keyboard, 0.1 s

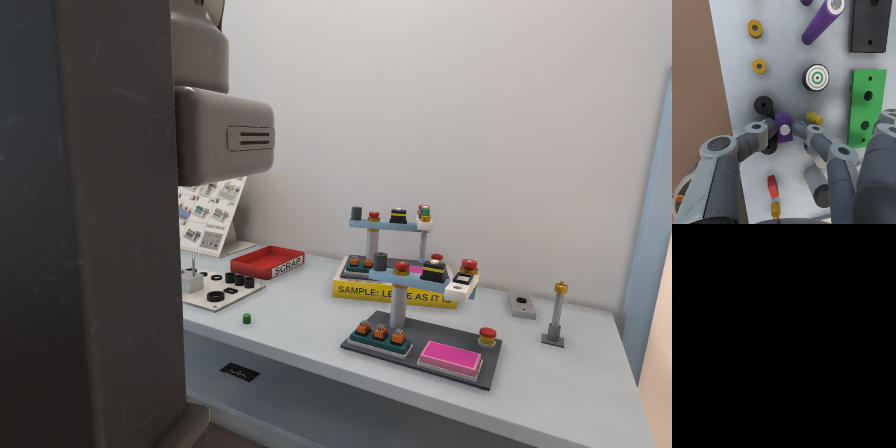R -627 356 1050, -9 96 25, 56 -15 81, 17, tips 0 -22 176, 30 122 159, 0 19 179, -30 124 157. Base. Camera 385, 1 21 98, 100 -4 0

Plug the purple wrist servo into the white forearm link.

> x17 thumb 0 7 -3 index 0 -4 3 middle 0 -10 -5 ring 0 -3 2
